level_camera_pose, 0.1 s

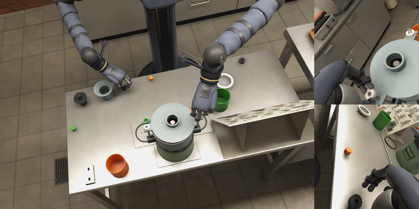R -280 1123 733, 0 100 0, 94 0 -34, 44, tips 15 17 124, 24 76 125, 6 76 125, -10 40 66, -21 39 59. L 63 892 445, 0 100 0, 34 0 94, 13, tips 15 -32 124, 24 -60 125, 6 -60 125, -10 -43 56, -22 -42 51. Base. Camera 1178, -8 88 47, 100 9 0
R430781433500600500594500466044t500500500i500500500m500500500r500500500l500500500 L516723361500600500534500594013t500500500i500500500m500500500r500500500l500500500 B500500500

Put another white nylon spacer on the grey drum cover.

Rl501501500 L516723361500600500533500594000t501489497i499505498m500506498
